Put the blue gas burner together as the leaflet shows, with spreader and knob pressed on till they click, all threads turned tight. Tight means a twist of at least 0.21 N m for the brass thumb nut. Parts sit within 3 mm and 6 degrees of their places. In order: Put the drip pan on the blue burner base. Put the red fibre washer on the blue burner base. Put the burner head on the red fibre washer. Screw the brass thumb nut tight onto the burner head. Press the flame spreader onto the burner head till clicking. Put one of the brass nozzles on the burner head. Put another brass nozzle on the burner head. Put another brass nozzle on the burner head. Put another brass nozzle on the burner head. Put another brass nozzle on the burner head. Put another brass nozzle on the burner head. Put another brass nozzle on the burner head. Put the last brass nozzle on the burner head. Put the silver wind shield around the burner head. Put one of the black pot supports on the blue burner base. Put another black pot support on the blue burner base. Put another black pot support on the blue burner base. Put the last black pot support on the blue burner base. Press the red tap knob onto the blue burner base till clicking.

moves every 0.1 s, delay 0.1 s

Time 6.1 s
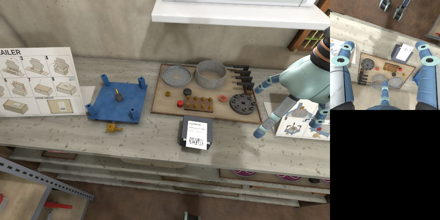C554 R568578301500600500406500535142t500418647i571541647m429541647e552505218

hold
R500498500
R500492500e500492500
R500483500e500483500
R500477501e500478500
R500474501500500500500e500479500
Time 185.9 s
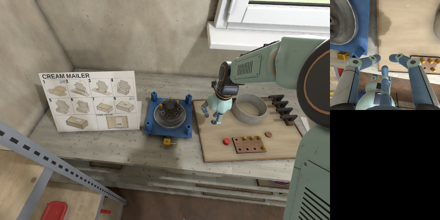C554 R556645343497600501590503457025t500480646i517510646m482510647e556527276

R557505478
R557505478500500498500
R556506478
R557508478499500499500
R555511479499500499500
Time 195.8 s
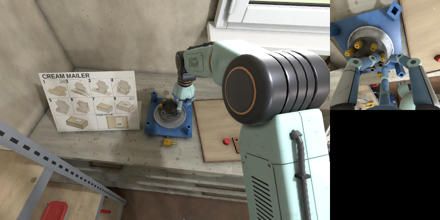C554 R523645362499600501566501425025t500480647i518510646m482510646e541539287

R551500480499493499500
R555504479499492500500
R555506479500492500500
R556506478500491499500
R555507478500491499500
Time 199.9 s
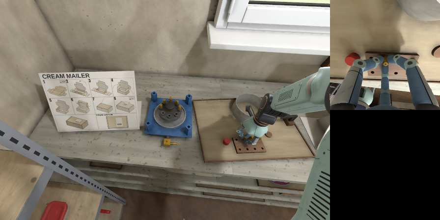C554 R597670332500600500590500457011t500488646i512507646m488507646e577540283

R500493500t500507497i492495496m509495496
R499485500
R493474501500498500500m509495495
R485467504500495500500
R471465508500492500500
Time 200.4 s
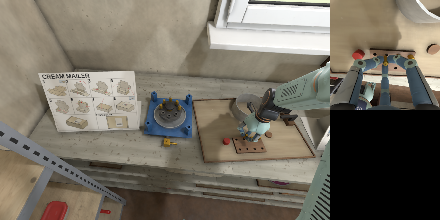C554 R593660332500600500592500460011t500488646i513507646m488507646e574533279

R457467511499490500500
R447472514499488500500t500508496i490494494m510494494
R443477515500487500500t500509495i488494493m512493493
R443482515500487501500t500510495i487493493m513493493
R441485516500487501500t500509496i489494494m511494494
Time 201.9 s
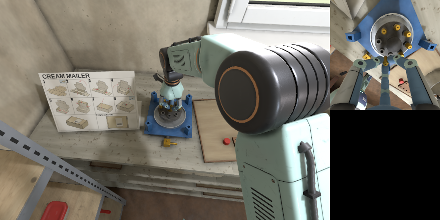C554 R505639356501600500596499527011t500488646i512507646m488507646e533536284

R482514504t500507497i491495495m509495495
R494513502500499501500
R500508500
hold
hold
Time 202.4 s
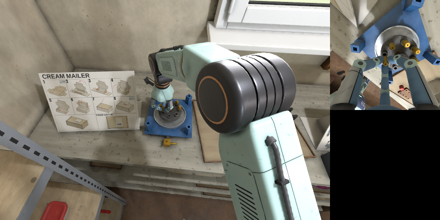C554 R499645358500600500595500532011t500488646i512507646m488507646e528543288

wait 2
R500500500
R499502500
R498503499
R499504499
R500505500
R500505500
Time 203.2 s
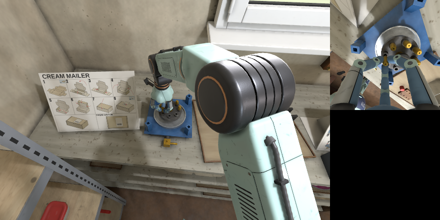C554 R498646358500600500595500532011t500488646i512507646m488507646e528543288

R500505500
R500505500
R500505500
R500505500
R500505500
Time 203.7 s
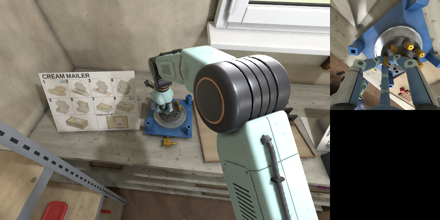C554 R498648358500600500595500532011t500488646i512507646m488507646e527544289

R500505500
R500503500
R500501500
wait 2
R500501500t500504498i496497498m505498498
Rt500499500i499500500m501500500
Rt500498500i502501500m498501500
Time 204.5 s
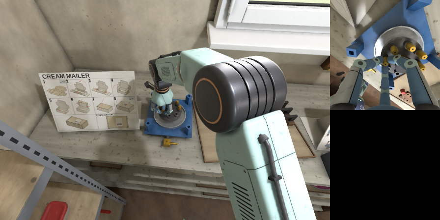C554 R498650358500600500595500531013t500487647i513508646m487507647e527545289

Rt500496500i503502500m496502500
Rt500493500i505503500m495503500
Ri505503500
Ri502501500
hold
R500496500
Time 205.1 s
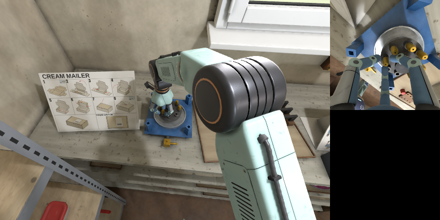C554 R498651358500600500595500532025t500480647i518511646m482510647e527545289

R500489500
R508483498i500500501
R522482495
R539485492
R553491489
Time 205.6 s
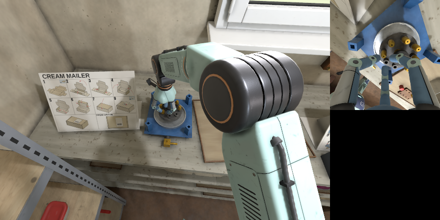C554 R505644356500600500595500532025t500480647i518510647m482510647e533538285

R561497486500500500500
R564501485
R564503485
R564504486
R563505486
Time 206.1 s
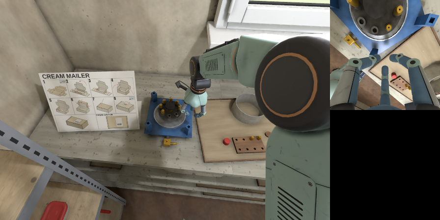C554 R535643349500600500595500532025t500480647i518510647m482511647e546530280

R563507485
R563507486
R562508486
R562510486
R562512485
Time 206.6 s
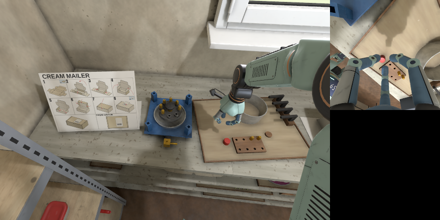C554 R569647341499600500595500532025t500480647i518510647m482511647e561528276

R560515486500501499500
R557518487
R546520489
R534523492
R521523495
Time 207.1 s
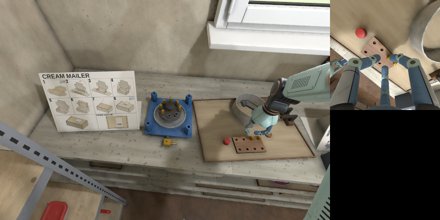C554 R600656333499600500595500531025t500480647i518510647m482511647e576533277

R509519498
R502511500
R500505500
hold
hold
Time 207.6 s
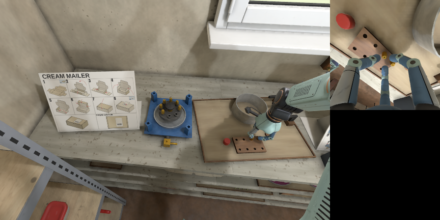C554 R606664332500600500595500531025t500480647i518510647m482511647e581538280

hold
hold
R499505500
R499510500
R499513500
R499513500t500501500i499499500m501499500
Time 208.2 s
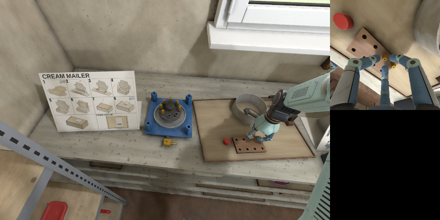C554 R606667332500600500595500531025t500480647i518510647m482511647e581540281

R500510500t500504499i494496498m505497498
R500506500t500501500i499499500m501500500
R500503500t500504499i494497498m505497498
Rt500499501i502501501m499500501
Rt500504501i496498501m503498501
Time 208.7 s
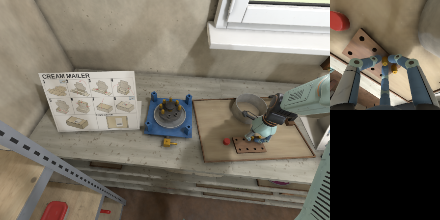C554 R606671332500600500595500531017t500483646i514508646m485509646e582541283

Rt500504501i497498501
Rt500505500i496497500m504498500
Rt500506500i494497500m505497500
Rt500504498i496497498m504498498
Rt500507496i490494494m509495495
Rt500511493i486491490m514492491
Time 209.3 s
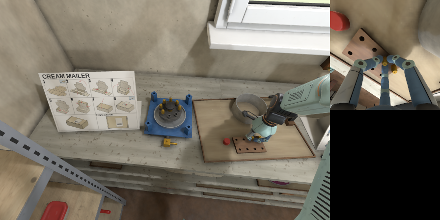C554 R606670332500600500595500531012t500486648i512507648m487507648e582541283

Ri485491490
Rt500511494i486492491
hold
hold
R500493500t500511495
R499484500
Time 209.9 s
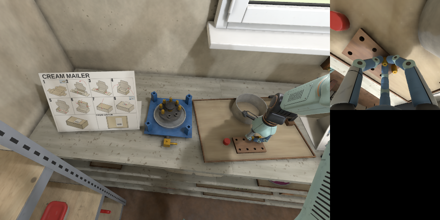C554 R606669332500600500595500531010t500487646i511506647m488507646e582541282

R492474502499499500500
R482467505
R466466509500498500500
R451470512
R443477515500498500500
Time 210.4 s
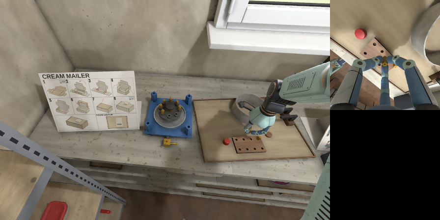C554 R594655335500600500594500533010t500487647i511506647m488507646e575533278

R441482516500497500500
R439486516500497501500
R438487516500497501500
R439488516
R439489516500498501500
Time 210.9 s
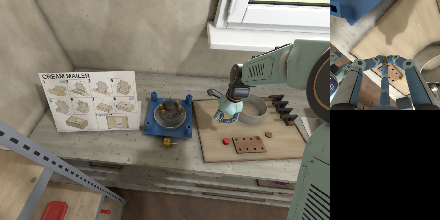C554 R561646344501600500593499538010t500487647i511506647m488507646e559528277

R438490516500497501500
R439490516500497501500
R441492515500498501500
R444495514500498501500
R453500512501498500500
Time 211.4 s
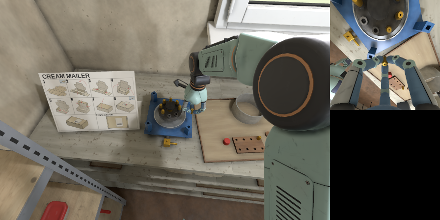C554 R528640353501600500591500542010t500487647i511506647m488507646e544532281

R465504509
R480508505500499501500
R492511502
R498507501
hold
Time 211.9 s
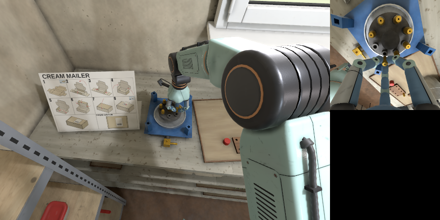C554 R515644356500600500590500543010t500487647i511506647m488507646e536538285

hold
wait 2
R500501500
R500502500
R499504500
R499505500
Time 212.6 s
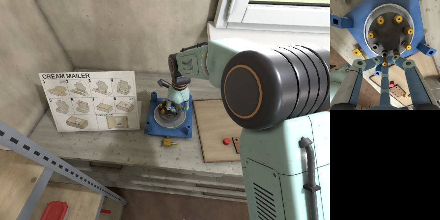C554 R515645356500600500590500543010t500487647i511506647m488507646e536538285

R500505500
R501505500
R500505500
R500506500
R500506500
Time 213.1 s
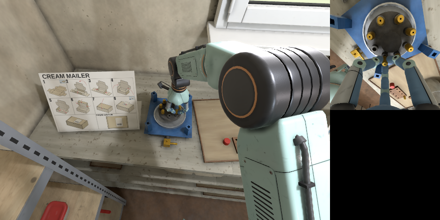C554 R515648356500600500590500543010t500487647i511506647m488507646e536539287

R500505500
R500505500
R500506499
R500505499
R500502500
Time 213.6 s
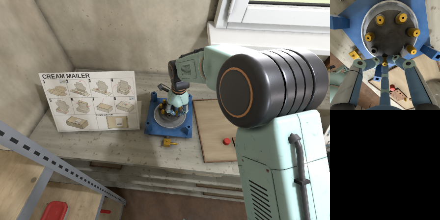C554 R515651356500600500590500543010t500487647i511506647m488507646e535540288

R500500500
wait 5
Rt500507497i492495495m508495495
Rt500501499i498499499m501499499
Rt500498500i501501500m499501500
Rt500496500i503502500m497502500
Rt500494500i506504500m495503500
Rt500494500i507504500m494503500
Rt500496500i504502500m497502500
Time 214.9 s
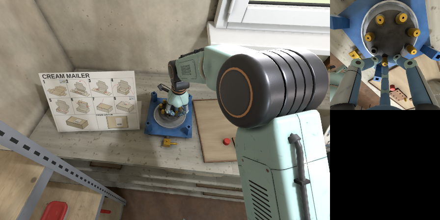C554 R515651356500600500590500543018t500483647i514508647m485509646e535540288

Rt500499500
R500497500
R500491500
R505487499
R517485496
